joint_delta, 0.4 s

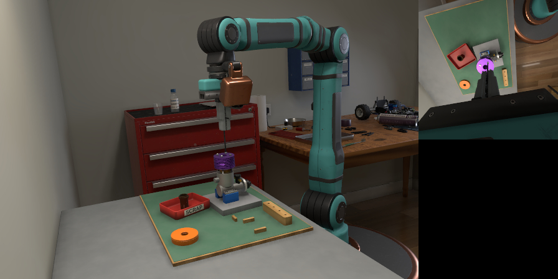R joints -27 -9 101 0 88 -67, 507 224 221, 0 0 -100, -100 -6 0, 2. Camera 803 1072 372, -28 -94 -20, -95 30 -8

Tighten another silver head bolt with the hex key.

R501502500500500685498
